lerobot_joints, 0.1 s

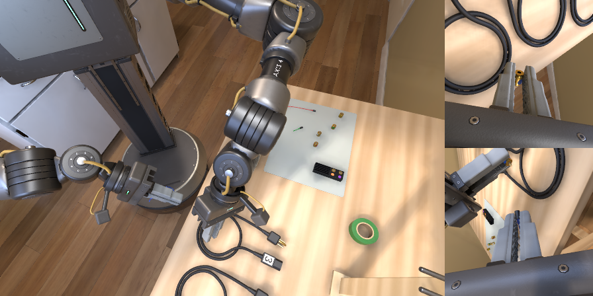R joints 66 6 -84 95 -33 -35 -21, 533 176 122, 39 72 -58, -5 -61 -79, 5. L joints 75 46 -83 92 -51 -6 -30, 628 232 90, 36 -44 -82, 24 -81 54, 11. Torso joints 733. Camera 734 273 636, -50 8 -86, 28 96 -8
{"right_j1.pos": 66.0, "right_j2.pos": 6.5, "right_j3.pos": -83.7, "right_j4.pos": 94.7, "right_j5.pos": -33.1, "right_j6.pos": -34.7, "right_j7.pos": -20.7, "right_grip.pos": 5, "left_j1.pos": 74.5, "left_j2.pos": 45.6, "left_j3.pos": -83.0, "left_j4.pos": 91.8, "left_j5.pos": -51.3, "left_j6.pos": -5.6, "left_j7.pos": -29.7, "left_grip.pos": 10, "t1.pos": 732.6}

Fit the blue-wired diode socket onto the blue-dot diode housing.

{"right_j1.pos": 67.4, "right_j2.pos": 5.8, "right_j3.pos": -87.3, "right_j4.pos": 94.8, "right_j5.pos": -30.7, "right_j6.pos": -38.4, "right_j7.pos": -28.2, "right_grip.pos": 0, "left_j1.pos": 72.6, "left_j2.pos": 45.8, "left_j3.pos": -81.6, "left_j4.pos": 93.8, "left_j5.pos": -47.8, "left_j6.pos": -7.7, "left_j7.pos": -28.4, "left_grip.pos": 0, "t1.pos": 732.6}
